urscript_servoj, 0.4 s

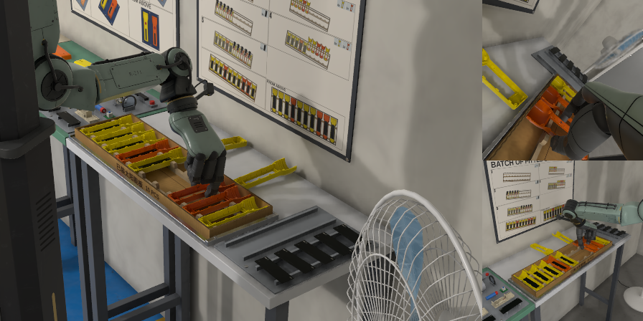R joints 20 -6 91 -35 -97 99, 325 -213 31, -8 6 -99, -52 -85 -1, 16, tips 20 32 148, 20 80 150, 9 54 76, -13 52 68. Torso joints 829. Base. Camera -1048 -806 870, 83 31 -46, 36 -93 2
servoj([0.3413, -0.1026, 1.5804, -0.6091, -1.7004, 1.7356])
rq_move(219)
set_thumb([0.020, 0.032, 0.148])
set_index([0.020, 0.080, 0.150])
set_middle([0.009, 0.054, 0.076])
set_ring([-0.013, 0.052, 0.068])
set_torso([0.829])
set_base([0.000, 0.000, 0.0000])

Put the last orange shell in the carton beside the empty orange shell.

servoj([0.3401, -0.1015, 1.5706, -0.6092, -1.6914, 1.7418])
rq_move(226)
set_thumb([0.020, 0.031, 0.148])
set_index([0.020, 0.079, 0.150])
set_middle([0.009, 0.053, 0.077])
set_base([0.000, 0.000, -0.0003])
